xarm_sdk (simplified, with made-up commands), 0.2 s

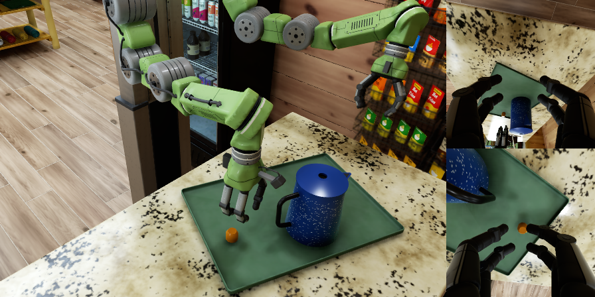R 589 -306 116, 0 0 -100, 15 -99 0, 29, tips 19 -27 145, 18 17 144, -18 17 144, -18 -18 144. L 648 214 191, 3 -34 -94, 100 8 0, 63, tips 18 40 146, 18 -39 146, -18 -39 146, -18 39 146. Base. Camera 962 -796 730, -54 60 -59, 74 68 2
right.set_servo_cartesian([589.3, -306.1, 116.4, -179.9, -0.3, 8.5])
right.set_gripper_position(194)
right.move_thumb(18.7, -27.5, 145.4)
right.move_index(18.4, 17.3, 143.6)
right.move_middle(-18.4, 17.3, 143.5)
right.move_ring(-18.4, -17.9, 143.8)
left.set_servo_cartesian([648.3, 213.9, 191.1, 179.8, 20.0, 94.7])
left.set_gripper_position(424)
left.move_thumb(18.4, 39.5, 146.4)
left.move_index(18.4, -39.3, 146.4)
left.move_middle(-18.4, -39.3, 146.4)
left.move_ring(-18.4, 39.4, 146.4)
base.move(0.0, 0.0, 0.0)

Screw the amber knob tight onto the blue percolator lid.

right.set_servo_cartesian([586.1, -311.9, 85.5, -179.9, -0.2, 7.5])
right.set_gripper_position(240)
right.move_thumb(18.7, -28.5, 146.4)
right.move_index(18.4, 29.3, 146.7)
right.move_middle(-18.4, 29.3, 146.5)
right.move_ring(-18.4, -28.9, 146.8)
left.set_servo_cartesian([648.2, 214.2, 191.1, 179.8, 20.1, 94.7])
left.set_gripper_position(426)
left.move_thumb(18.4, 39.8, 146.5)
left.move_index(18.4, -40.0, 146.0)
left.move_middle(-18.4, -40.0, 146.0)
left.move_ring(-18.4, 40.0, 146.0)
base.move(-0.1, 0.0, 0.0)
